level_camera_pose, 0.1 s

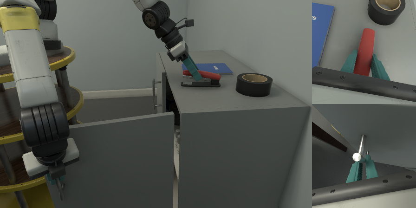R -285 442 454, -27 88 38, 81 0 58, 12. L 150 270 793, 58 82 -3, -11 4 -99, 35. Camera 1114, -1 44 90, 100 2 0
R429610364473588538581500558012 L538568448558582497489504401035

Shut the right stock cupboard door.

R430610364473589538582500558000 L538569448558582497489504401067
